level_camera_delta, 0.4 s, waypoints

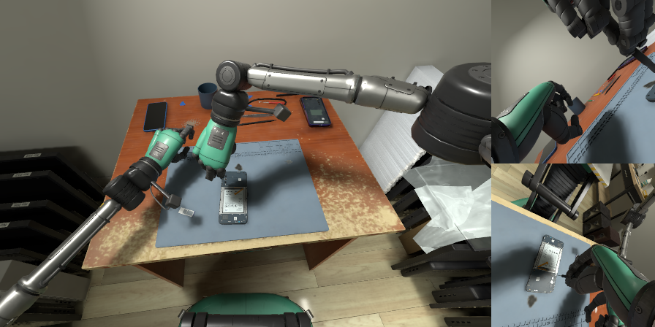R -61 409 290, -12 97 22, -34 17 -93, 0, tips 15 36 125, 21 47 122, 4 52 123, -9 33 67, -19 34 62. L -161 436 407, 24 63 74, -37 76 -53, 11, tips 17 -29 106, 18 -65 108, 7 -44 74, -10 -40 66, -21 -39 60. Base. Head 0 44. Camera 1258, 0 80 60, 100 0 0

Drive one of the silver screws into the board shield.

R500503501500500500500t499505499i500499499m500498500r500499501l501500500 L500500500500500500501t500501500i500500500m500500500r500500500l500500500 B500500500 E500500
